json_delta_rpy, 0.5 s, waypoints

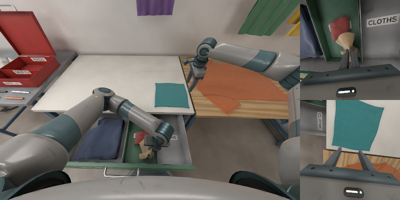R 637 -263 313, 9 0 -100, 100 0 9, 70. L 294 -5 109, 0 22 -98, 0 -98 -22, 8. Base. Head 0 51. Camera 131 -2 794, 62 0 -78, 0 -100 0

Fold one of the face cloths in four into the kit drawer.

{"right": {"position": {"x": 0.1, "y": 0.1, "z": 0.0}, "rotation": {"roll": 0.0, "pitch": 0.0, "yaw": -0.1}}, "left": {"position": {"x": 0.3, "y": -53.1, "z": -12.5}, "rotation": {"roll": 2.2, "pitch": 0.0, "yaw": 0.0}, "grip": 0.04}, "base": {"forward": -0.1, "left": 0.0, "turn_left": 0.0}}
